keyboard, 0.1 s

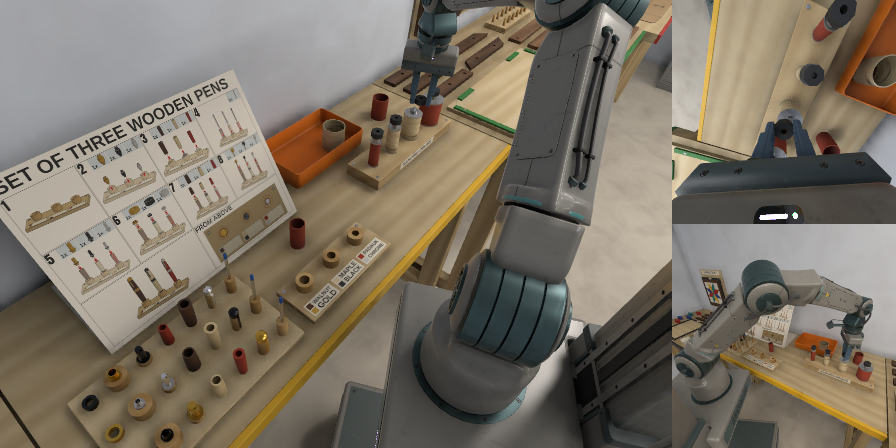R 220 497 863, 0 100 0, -97 0 24, 25. Base. Camera 1495, 4 73 68, 100 -5 0

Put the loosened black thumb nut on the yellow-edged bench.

> d11 f12 s9 e12 x25
